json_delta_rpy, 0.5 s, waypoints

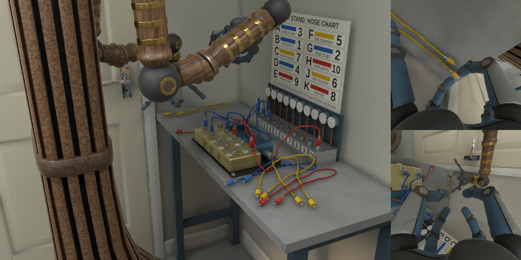R 432 54 1196, -20 81 -56, 59 55 59, 52, tips 0 -36 179, 36 0 179, 0 36 179, -36 0 179. L 379 441 896, 0 6 -100, 5 -100 -6, 18, tips 0 18 163, 146 0 158, 0 -19 163, -145 0 159. Camera -202 -1204 1485, 35 86 -38, 92 -39 -3

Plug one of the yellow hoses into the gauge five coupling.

{"right": {"position": {"x": 0.2, "y": -0.1, "z": -0.1}, "grip": 0.26, "thumb": {"thumb_x": 0.0, "thumb_y": -0.1, "thumb_z": 0.0}, "index": {"index_x": 0.1, "index_y": 0.0, "index_z": 0.0}, "middle": {"middle_x": 0.0, "middle_y": 0.1, "middle_z": 0.0}, "ring": {"ring_x": -0.1, "ring_y": 0.0, "ring_z": 0.0}}, "left": {"position": {"x": -4.6, "y": 3.1, "z": -4.4}, "rotation": {"roll": 0.4, "pitch": 0.5, "yaw": 1.7}, "thumb": {"thumb_x": 0.0, "thumb_y": 0.1, "thumb_z": 0.0}, "index": {"index_x": -0.3, "index_y": 0.0, "index_z": 0.2}, "middle": {"middle_x": 0.3, "middle_y": 0.2, "middle_z": -0.5}, "ring": {"ring_x": -2.7, "ring_y": 0.0, "ring_z": -2.6}}}
